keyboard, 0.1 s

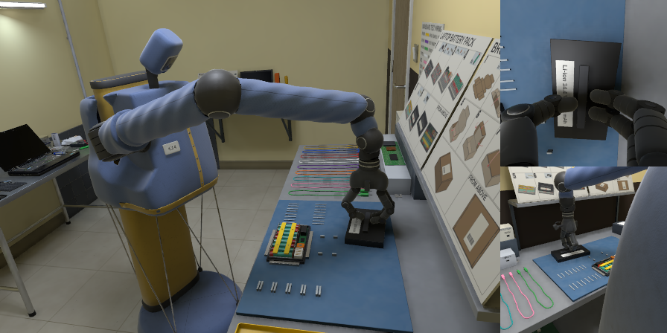R 311 608 1003, -1 100 -1, 93 1 -37, 18, tips 0 -21 158, 15 19 160, -15 19 160. Base. Camera 1454, -4 36 93, 99 10 0

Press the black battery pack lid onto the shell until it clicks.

> f1 x9 thumb 0 3 0 index 0 -3 0 middle 0 -3 0
